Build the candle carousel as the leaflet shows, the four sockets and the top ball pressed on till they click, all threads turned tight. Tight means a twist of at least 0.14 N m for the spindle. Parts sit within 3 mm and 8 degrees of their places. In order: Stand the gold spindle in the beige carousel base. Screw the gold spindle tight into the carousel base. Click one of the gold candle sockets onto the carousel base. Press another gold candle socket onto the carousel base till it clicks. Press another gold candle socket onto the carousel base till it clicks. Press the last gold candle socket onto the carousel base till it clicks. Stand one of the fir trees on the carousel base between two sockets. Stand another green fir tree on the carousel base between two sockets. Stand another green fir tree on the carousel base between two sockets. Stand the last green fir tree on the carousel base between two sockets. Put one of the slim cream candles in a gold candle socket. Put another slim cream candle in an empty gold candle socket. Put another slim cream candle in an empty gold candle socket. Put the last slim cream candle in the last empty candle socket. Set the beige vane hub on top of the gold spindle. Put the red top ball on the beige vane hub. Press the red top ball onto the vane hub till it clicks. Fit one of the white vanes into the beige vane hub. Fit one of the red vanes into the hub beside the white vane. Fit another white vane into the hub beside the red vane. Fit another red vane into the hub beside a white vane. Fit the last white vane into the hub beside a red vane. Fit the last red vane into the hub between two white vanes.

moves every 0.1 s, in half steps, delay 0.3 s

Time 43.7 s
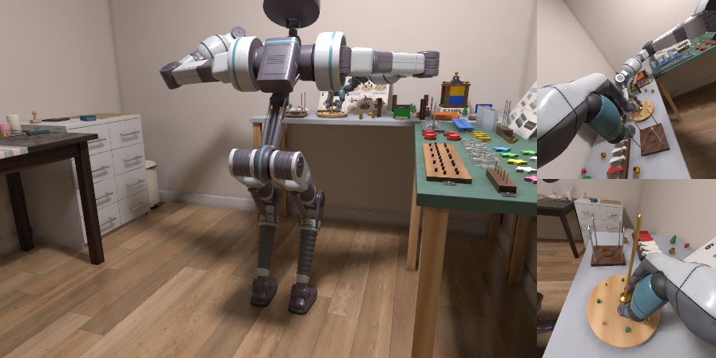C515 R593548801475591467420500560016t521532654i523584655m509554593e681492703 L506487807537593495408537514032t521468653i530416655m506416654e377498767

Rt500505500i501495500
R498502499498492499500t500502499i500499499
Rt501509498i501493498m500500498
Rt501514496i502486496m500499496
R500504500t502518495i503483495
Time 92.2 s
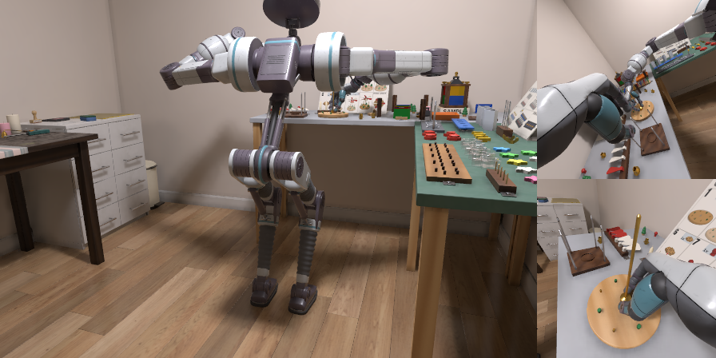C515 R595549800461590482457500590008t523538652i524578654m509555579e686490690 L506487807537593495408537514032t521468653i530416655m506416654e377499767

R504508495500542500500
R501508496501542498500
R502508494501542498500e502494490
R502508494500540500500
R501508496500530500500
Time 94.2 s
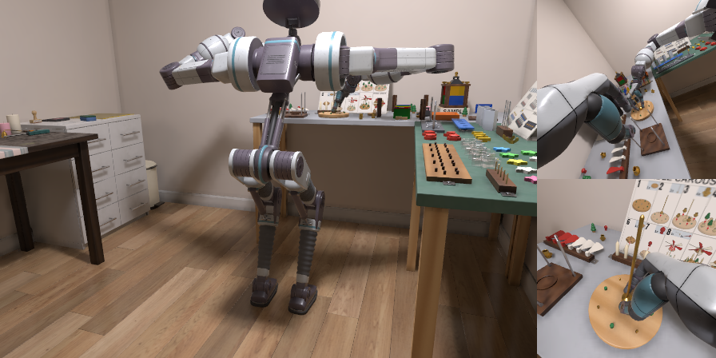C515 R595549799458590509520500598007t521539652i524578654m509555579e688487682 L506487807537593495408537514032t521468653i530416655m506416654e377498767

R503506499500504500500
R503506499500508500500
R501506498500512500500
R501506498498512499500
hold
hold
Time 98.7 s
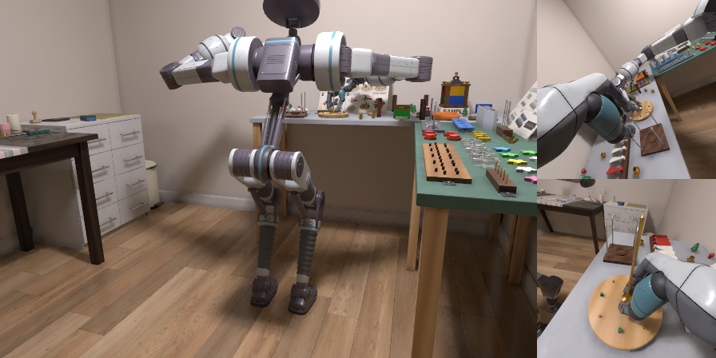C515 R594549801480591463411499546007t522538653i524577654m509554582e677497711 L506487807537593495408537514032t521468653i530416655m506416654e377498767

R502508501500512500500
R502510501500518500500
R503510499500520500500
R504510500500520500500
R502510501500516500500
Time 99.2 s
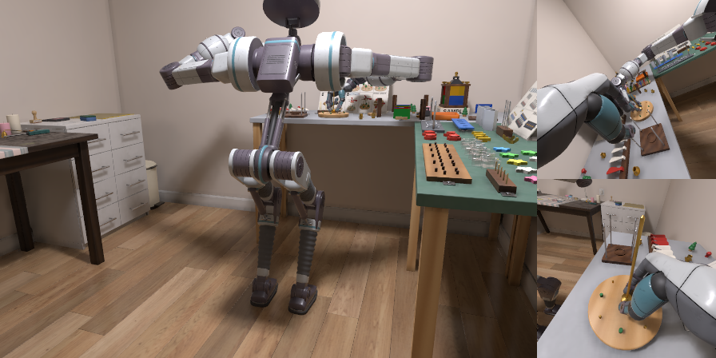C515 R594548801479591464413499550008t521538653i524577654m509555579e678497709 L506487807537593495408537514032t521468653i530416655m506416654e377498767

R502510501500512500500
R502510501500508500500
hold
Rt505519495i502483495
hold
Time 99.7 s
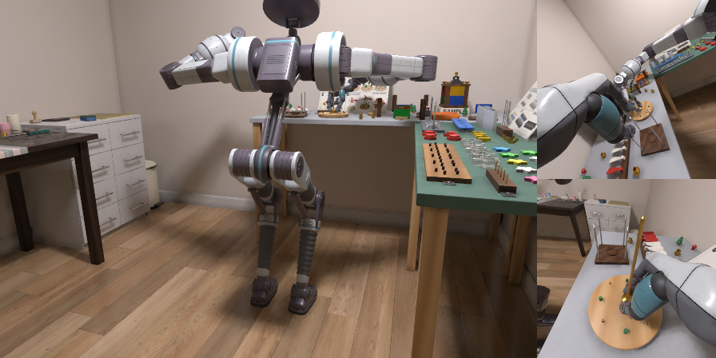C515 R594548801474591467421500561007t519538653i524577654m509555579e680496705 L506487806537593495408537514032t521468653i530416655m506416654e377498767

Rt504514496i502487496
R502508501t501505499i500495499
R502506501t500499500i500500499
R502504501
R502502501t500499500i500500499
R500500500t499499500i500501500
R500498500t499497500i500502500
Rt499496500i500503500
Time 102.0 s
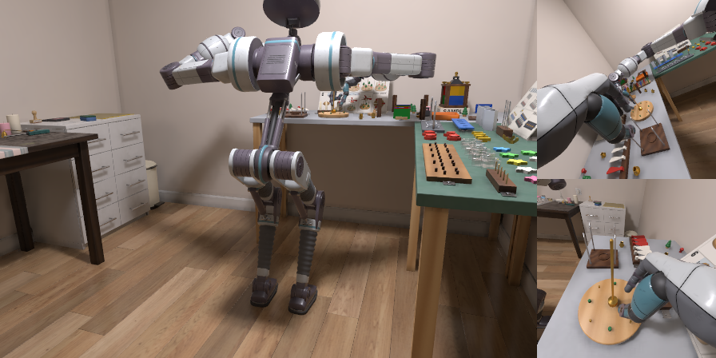C515 R601540808473591467422500563016t521532653i523584654m509554593e679493707 L506487807537593495408537514032t521468653i530416655m506416654e377498767

hold
Ri500500501
Rt501495502i500507502m499500505
Rt500481503i500521503m498506527
Rt500466501i507534501m497534552
Rt501464498i507532498m500563552
Rt501472496i509523496m502565531
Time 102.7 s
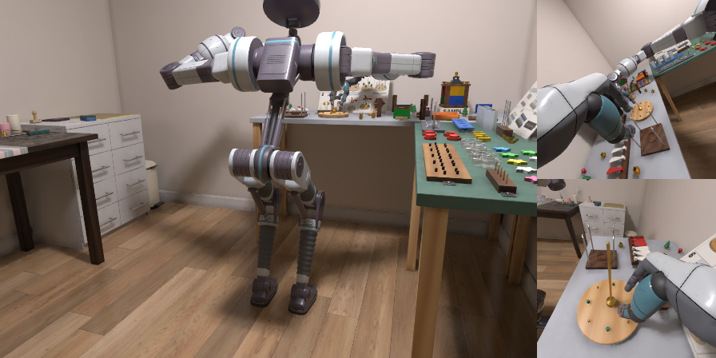C515 R601539808473591467422500563022t521529654i523589656m508554597e679493708 L506487807537593495408537514032t521468653i530416655m506416654e377498767

Rm502536508
Rm502519500
hold
R502500501t500501501i501498501m500498500
R510494502t500505502i501494501m500490500
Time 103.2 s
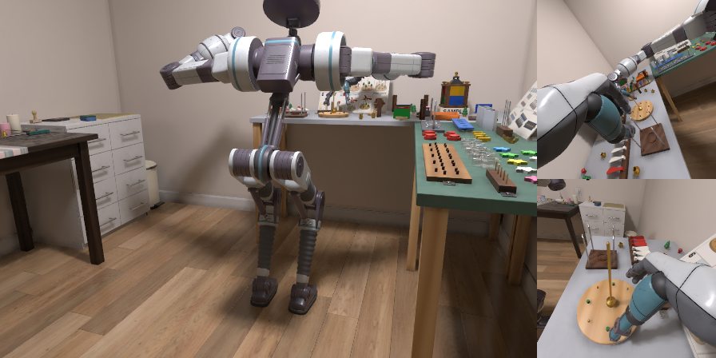C515 R601539808473591467422500563118t522487652i533629654m509622655e679493708 L506487807537593495408537514032t521468653i530416655m506416654e377498767

R521490502503502499500t500508502i500491501m500489500
R530486501506502496500t500510501i500491500m500490500
R535484498506502496500t499510500i500491500m500490500e509484482
R540482496506502496500t499510500i500490500m500490500
R545482494507502494500t500509500i500490500m500489500
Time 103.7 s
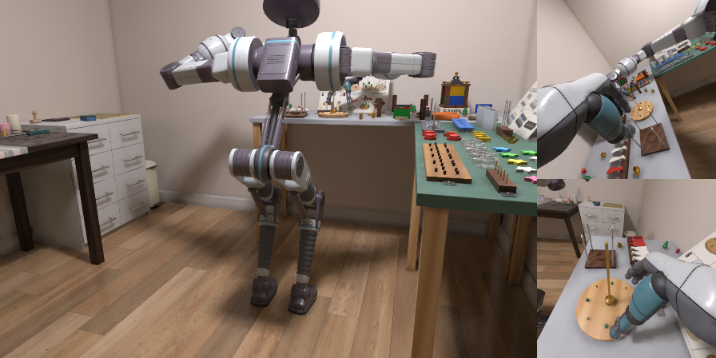C515 R604538809474591469423500563106t522493654i534621655m509618655e679492707 L506487807537593494408537514032t521468653i530416655m506416654e377498767

R552482488508502495500t500510500i500490500m500489500
R557484479509504493500t500509500i500490500m500489500
R558488471509504493500t500509500i500490500m500489500e520488441
R555490463509504493500t500509500i500490500m500489500
R552492458509504493500t500509500i500489500m500489500
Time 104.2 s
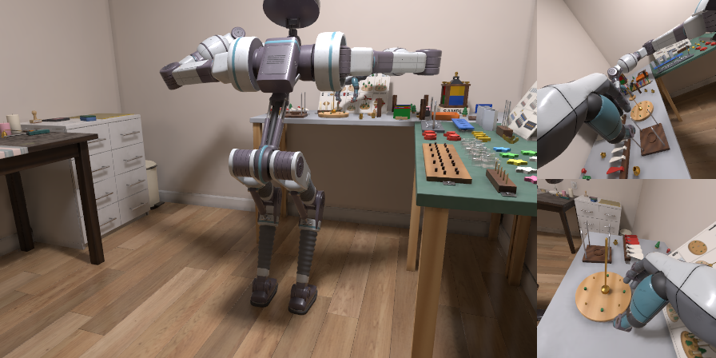C515 R615533807477594475424499565074t521509654i534605655m509601655e682490701 L506487807537593494408537514032t521468653i530416655m506416654e377499767

R547498449509504493500t500509500i500489500m500494500
R540496445509504493500t500510500i500494500m500496500
R534500440509504493500t500511500i500494500
R522502436509504493500t500502499i500496499m500497499
R515504433509502493500t501507498i500493498m500495498e511494414
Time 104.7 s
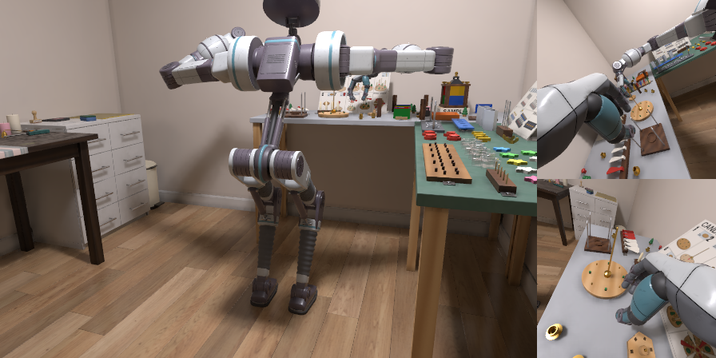C515 R629532797483597484426498568044t521522654i534588655m509586655e687488684 L506487807537593494408537514032t521468653i530416655m506416654e377498766

R507506432508502495500t500503500i500499500m500499500
R500510434508504495500t500505500i500499500m500499500
R492516437508504495500t500509498i499497499m500497499
R487522439509504493500t500499500i500501500m500502500
R482524446507502494500t500497501
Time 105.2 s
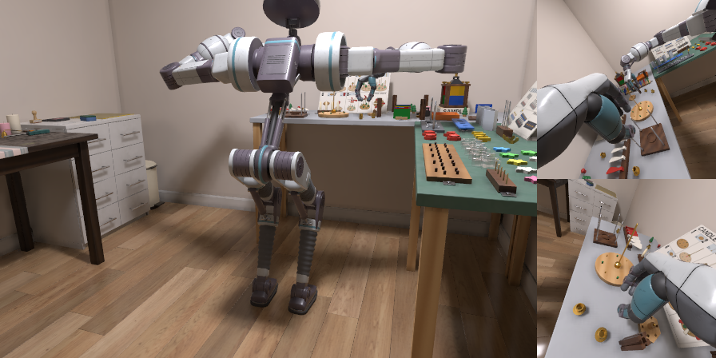C515 R633533781489599493428496570030t522532653i534582654m509582654e691488663 L506487807537593494408537514032t521468653i530416655m506416654e377499767

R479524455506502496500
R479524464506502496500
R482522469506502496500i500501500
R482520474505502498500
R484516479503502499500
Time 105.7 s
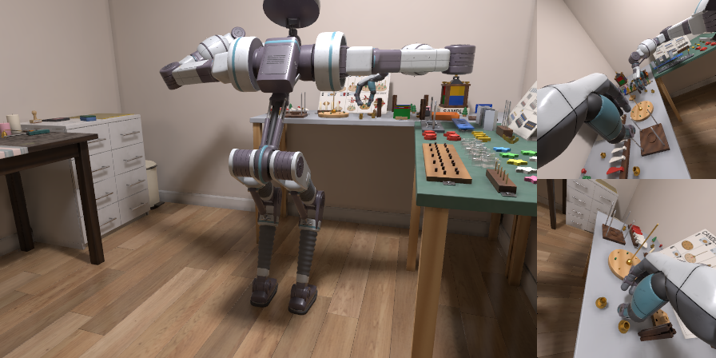C515 R629538767494600501430495572031t521532653i533583654m509584654e690489645 L506487807537593494408537514032t521468653i530416655m506416654e377499767

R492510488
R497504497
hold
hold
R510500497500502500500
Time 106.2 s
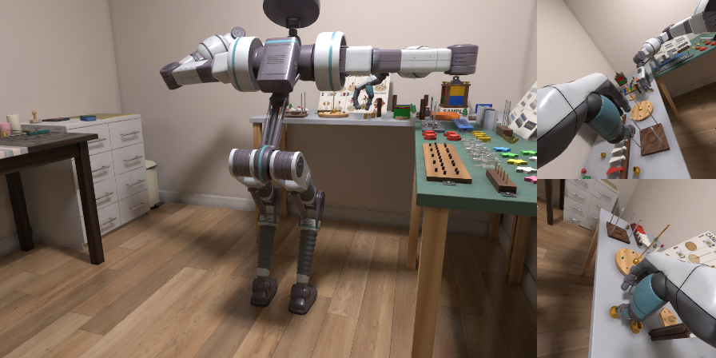C515 R626542762496600504431495572032t521531654i533584654m509584654e689490639 L506487807537593495408537514032t521468653i530416655m506416654e377499767

R521502495500504500500
R533502493500506500500
R537502493500508500500
R541500492500510500500
R540500492500510500500
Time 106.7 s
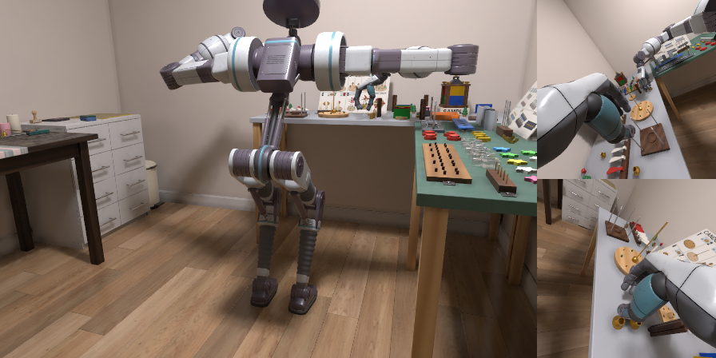C515 R629543762496600504433495574032t521531654i533584654m509584654e689490637 L506487807537593495408537514032t521468653i530416655m506416654e377499767

R534500494501508498500
R526502495501506498500
R514500497
hold
hold
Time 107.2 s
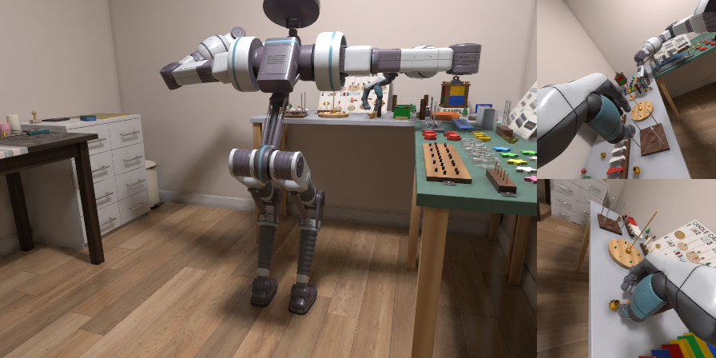C515 R638543760497600505438494579032t521531654i533584654m509584654e688490631 L506487807537593495408537514032t521468653i530416655m506416654e377499767

hold
R497506497
R492510493
R489516489
R491522490
R494528493
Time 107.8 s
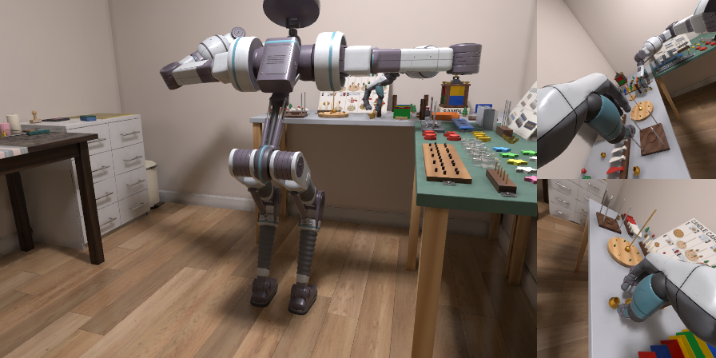C515 R639543759497600504439495579032t521531654i533584654m509584654e688489629 L506487807537593495408537514032t521468653i530416655m506416654e377499767

R497528497t500503499i500499500m500499500
R498522499t500506499i500496500m500496500
R500516500t500505500
R500508500i500496500m500496500
Rt500503500i500496500m500496500
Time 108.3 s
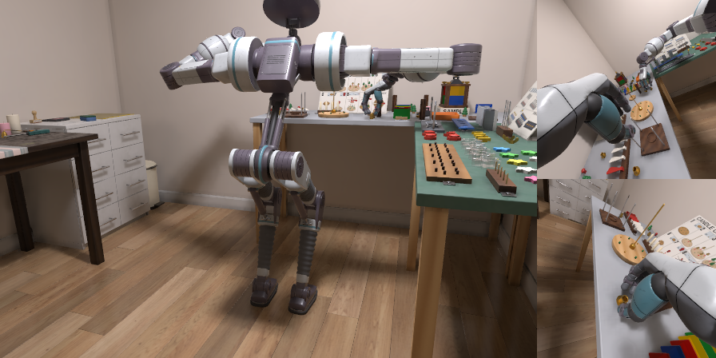C515 R637549757497600504439495579030t521533653i533584654m509584654e687490628 L506487807537593495408537514032t521468653i530416655m506416654e377499767

Rt500504500i500496500m500496500
R500500500t500504500i500496500m500496500
Rt500504500i500496500m500496500
Rt500504500i500496500m500496500
Rt500504500i500495500m500496500
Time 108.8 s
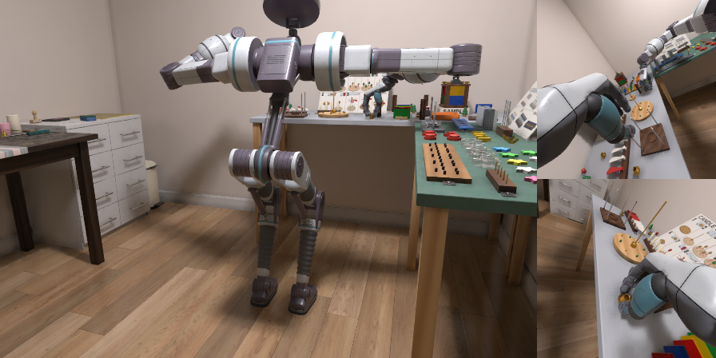C515 R637551757497600505439495579017t522539653i533577654m509577654e687490628 L506487807537593495408537514032t521468653i530416655m506416654e377499767

Rt500499500i500495500m500501500
Rt500501500i500499500m500499500
Rt500507498i499499499m500497499
R500496500t501512496i499497498m500495498
R500490500t501510497m500496498
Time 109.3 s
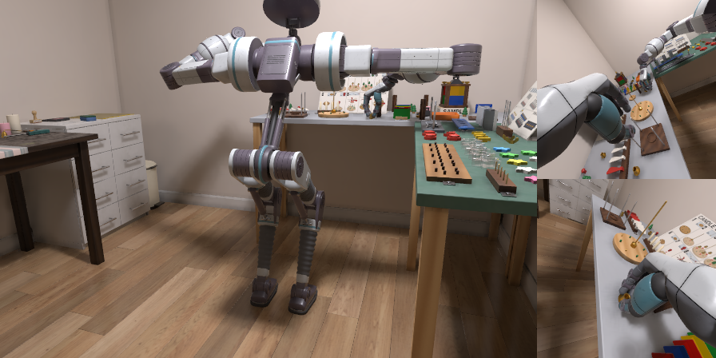C515 R637551757497600505439495579011t522541654i534571655m509574654e687490628 L506487807537593495408537514032t521468653i530416655m506416654e377499767

R500482500t500509497
R500476500m499495498
R500474500t500509498i499496499
R500474500
R500480500t501510497m500495498
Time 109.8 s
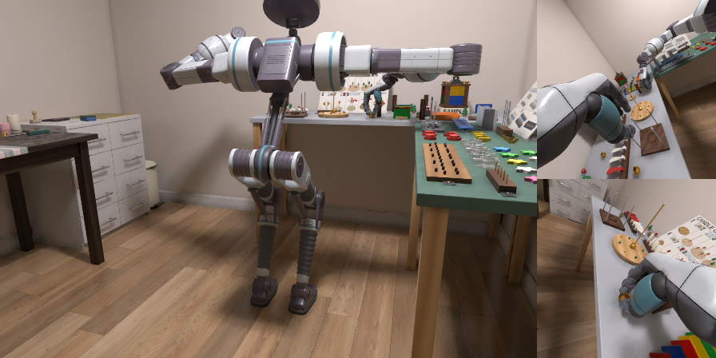C515 R637548757497600505439495579008t522544653i534572654m509573654e687490628 L506487807537593495408537514032t521468653i530416655m506416654e377499767

R500484500i499495498
hold
Rt501510497
Rt501511497m500494498
hold
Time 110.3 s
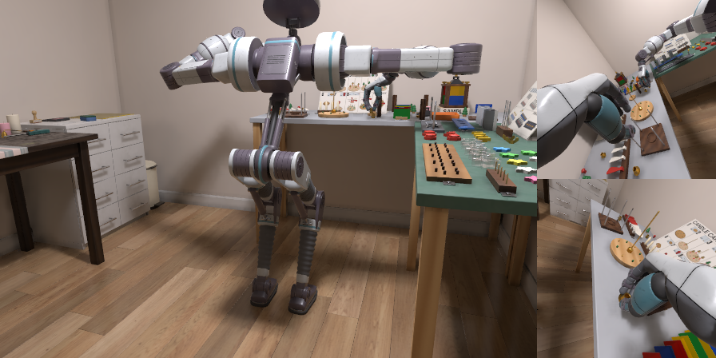C515 R637543757497600505439495579008t522544653i533572654m509573654e687489628 L506487807537593495408537514032t521468653i530416655m506416654e377499767

R500498500
R500484500500504500500t501512496i499494498
R499468502500508500500
R492456505500512500500m500494497
R483452511502514501500
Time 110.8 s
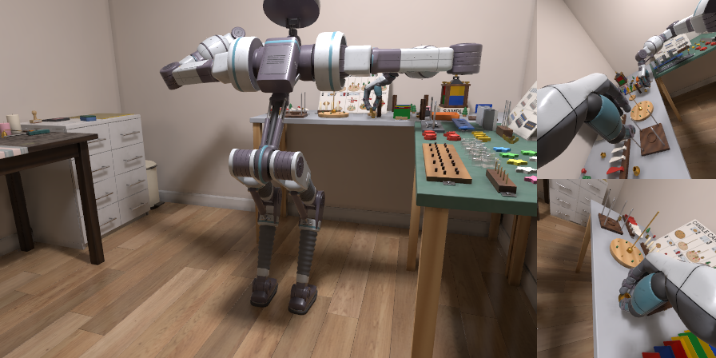C515 R637543757497600504439495579008t522544653i533572654m509573654e687489628 L506487807537593495408537514032t521468653i530416655m506416654e377499767

R471454521503518499500t501512496m499493497
R456460530501522498500e509490538 Le498500499
R441472542501524498500e511488560
R427484551503524499500e512490580
R418500557503524499500e514494593
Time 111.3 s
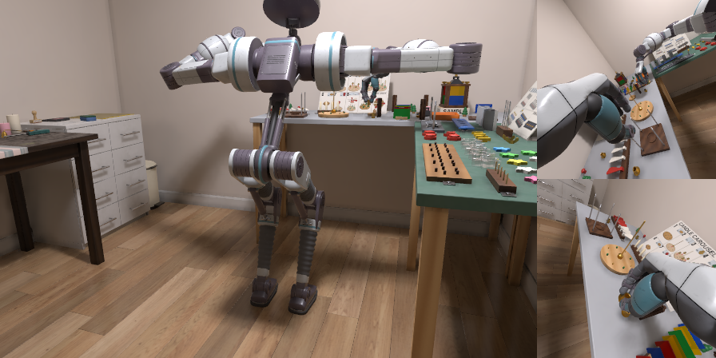C515 R633532760498600506450494586008t522544653i534572654m509573654e688489629 L506487807537593495408537514032t521468653i530416655m506416654e377499767

R418512557503522499500
R421520555503522499500
R424526552503522499500
R433532545503520499500
R445536537503516499500
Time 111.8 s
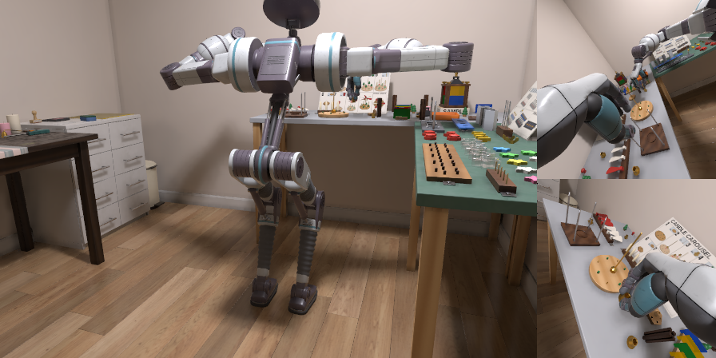C515 R615530774500600507469494595007t522544653i534572654m508572654e691486650 L506487807537593494408537514032t521468653i530416655m506416654e377499767

R462536526503510499500
R476532517503506499500
R489522506
R496516500500502500500e497500507
R500508500
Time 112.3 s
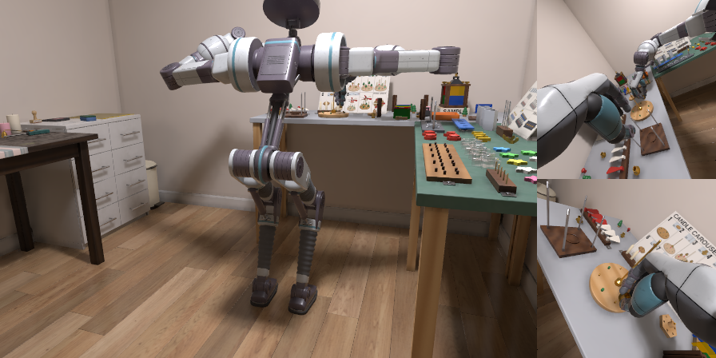C515 R601538784502600508482493598007t522544653i534572654m508572654e690489673 L506487807537593495408537514032t521468653i530416655m506416654e377499767

R500504500
hold
hold
R500504500502500501500
R501508498
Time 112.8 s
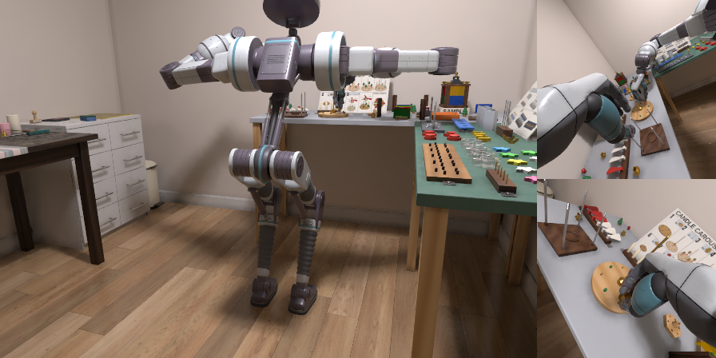C515 R600541784502600508484492598007t522544653i534572654m508572654e689490676 L506487807537593495408537514032t521468653i530416655m506416654e377498766

R501512498502500501500
R501512498504500501500
R500510500
R500506500
R500504500
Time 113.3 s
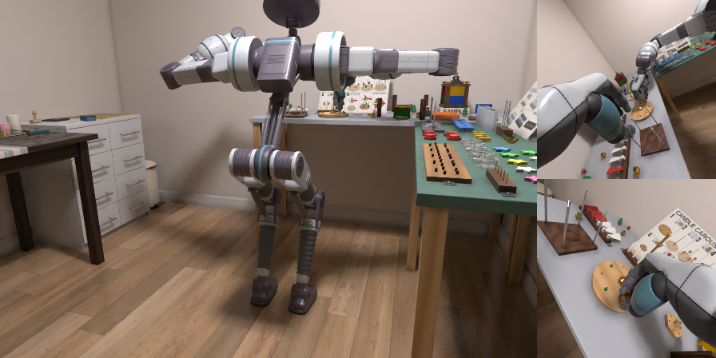C515 R600543784502600509484491598007t522544653i534572654m508572654e689491675 L506487807537593495408537514032t521468653i530416655m506416654e377498766

R500506500
R500506500
R500508500
R500510500
R500512500
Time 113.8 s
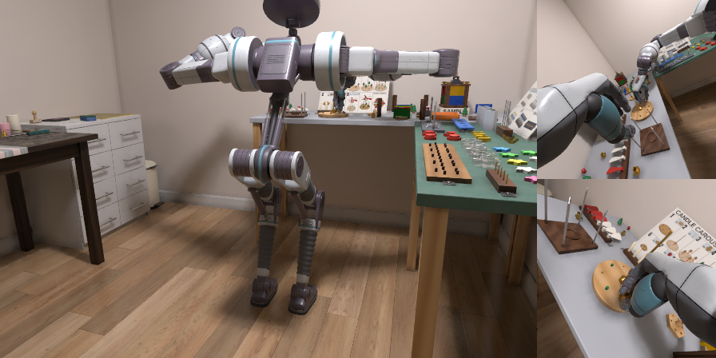C515 R600544784501599511484490598007t522544653i534572654m508572654e689492674 L506487807537593495408537514032t521468653i530416655m506416654e377498766

R500516500
R500522500
R500524500
R500524500
R500518500
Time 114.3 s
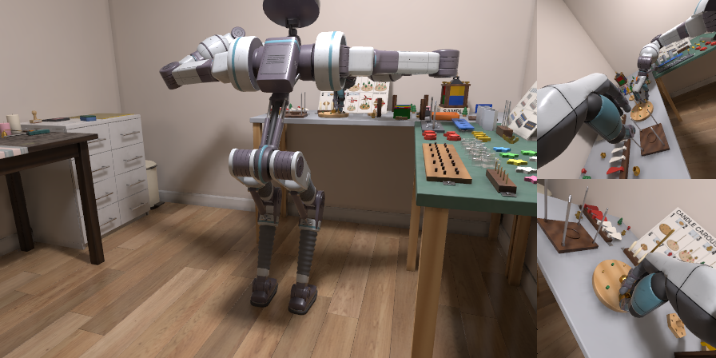C515 R600545784501599511484489598007t522545652i534572654m508572654e689492674 L506487807537593495408537514032t521468653i530416655m506416654e377498766

R500516500
R500506500
R500498500
R500496500
hold
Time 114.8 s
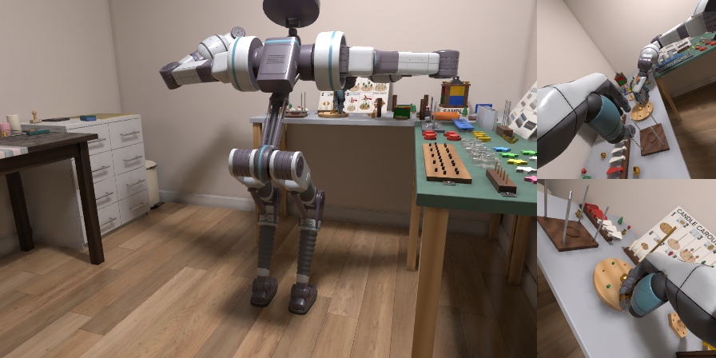C515 R600547784501599511484489598007t522545652i534572654m508572653e689493674 L506487806537593495408537514032t521468653i530416655m506416654e377498766

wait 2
R498498499500498500500t501509497i499495498m500496498
Rt500503499i500498499m500499499
Rt500499500i500501500m500501500
hold
Rt500499500i500501500m500501500
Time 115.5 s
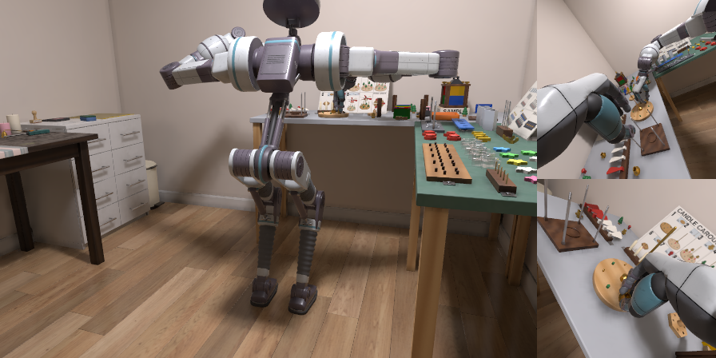C515 R600546784501599510484490598007t522544652i534572654m508572654e689493674 L506487807537593495408537514032t521468653i530416655m506416654e377498767

R500500500i500501500m500501500
Rt500497500i500503500m500503500
Rt500493500i500506500m500506500
R500494500m501507500
R500486500m501504500
R502478501
R504474500t500498500i500503500m500501500e501482496
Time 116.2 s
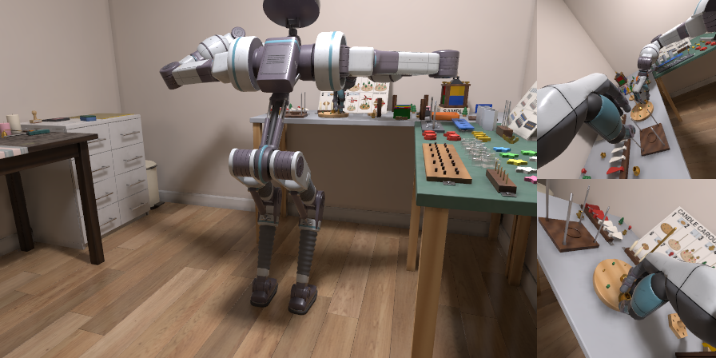C515 R600546784501599510483490598020t522538653i534578654m508579654e689493674 L506487807537593495408537514032t521468653i530416655m506416654e377498766

R515466495t500496500i500504500m500503500
R527462491498496499500
R544460487497492501500
R558464484497490501500
R572468478497488501500
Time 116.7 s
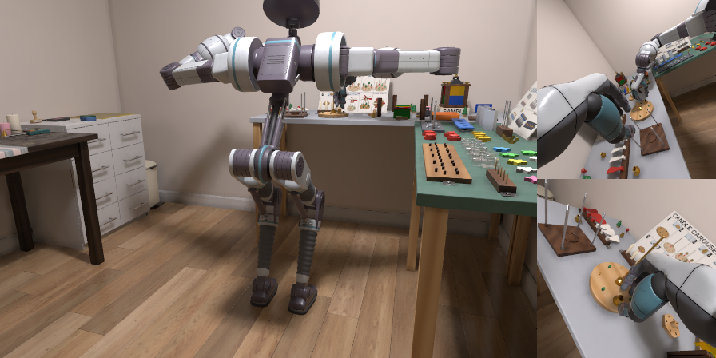C515 R602539783501599510483490598029t522533653i534583654m509583654e690490673 L506487807537593494408537514032t521468653i530416655m506416654e377499767

R585478475497486501500
R591490475497484501500t500500501
R591504475497484501500
R587520473497484501500
R585534475496484500500
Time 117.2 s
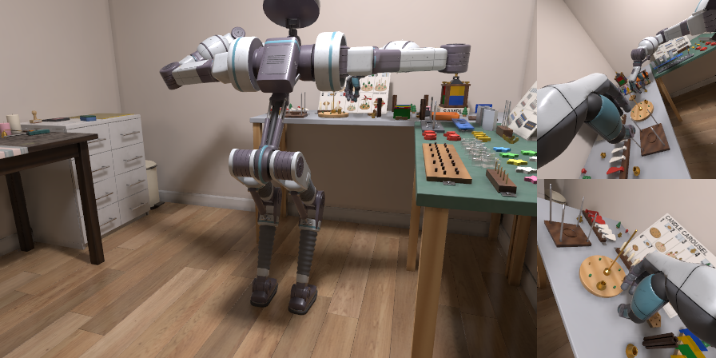C515 R619532778500600509473492596031t522532653i534584654m509584654e691487656 L506487807537593495408537514032t521468653i530416655m506416654e377498767

R574540479496486500500
R562538483497490501500
R548532486497492501500
R534524489498494499500
R519512495500496500500
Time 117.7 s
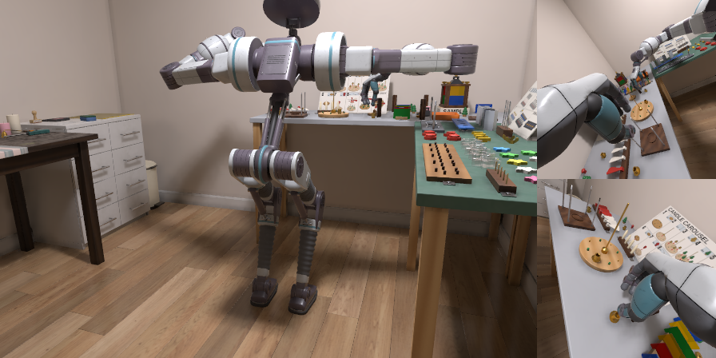C515 R640538772498600506460494591031t522532653i534584654m509584654e690489639 L506487807537593495408537514032t521468653i530416655m506416654e377498767

hold
hold
hold
hold
R494506498
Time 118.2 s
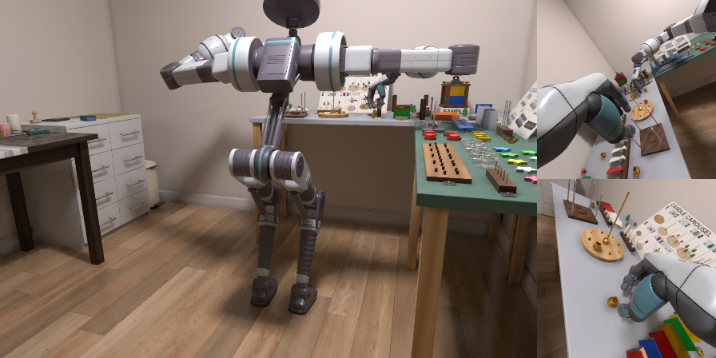C515 R646542770497600506456494590031t522532653i534584654m509584654e689490635 L506487807537593495408537514032t521468653i530416655m506416654e377498767

R490510494
R486518491
R486522491
R490528494
R494528498t500502500i500499500m500499500e501496503
R498526499t500506500i500496500m500495500
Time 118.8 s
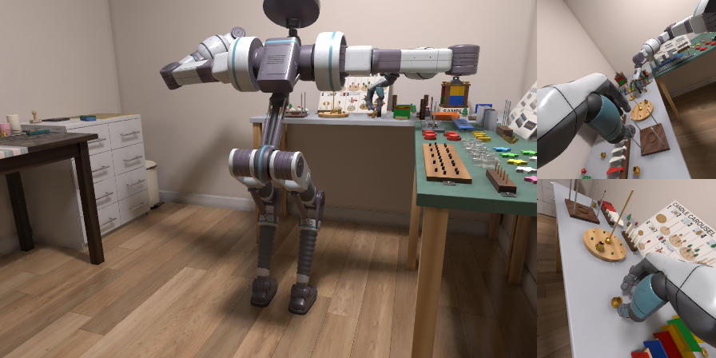C515 R644545769497600505456494590031t522532653i534584654m509584654e689490635 L506487807537593495408537514032t521468653i530416655m506416654e377498767

R500518500
Rt500505500i500496500m500495500
Rt500505500i500496500m500495500
Rt500505500i500496500m500495500
R500500500t500505500i500496500m500495500
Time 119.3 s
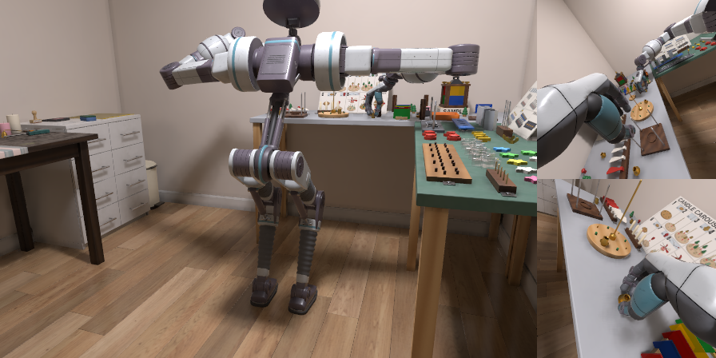C515 R643551768497600505456494590022t522537653i534580654m509580654e689490634 L506487807537593495408537514032t521468653i530416655m506416654e377498767

Rt500505500i500496500m500495500
Rt499500500i500496500m500501500
Ri500496500
Ri500495500m500501499
Ri500495500
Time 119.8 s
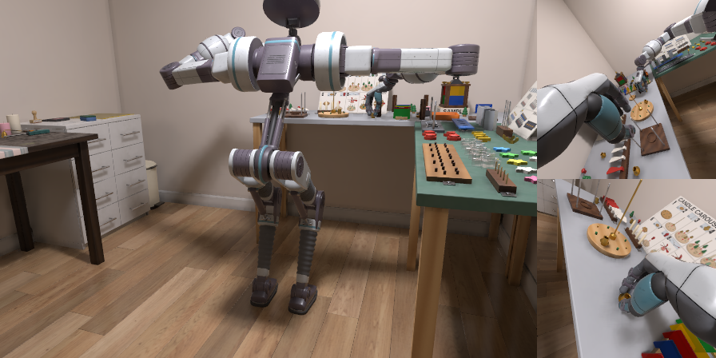C515 R643551768497600505456494590011t522542654i534574654m509574655e689490634 L506487807537593495408537514032t521468653i530416655m506416654e377498767

Rt500503499i499500500
R500494500t501508498i499500499m500498499
R500490500t501509498i499499499m500497499
R500482500t501508498i499497499
R500476500t501508498i499495499m500496499
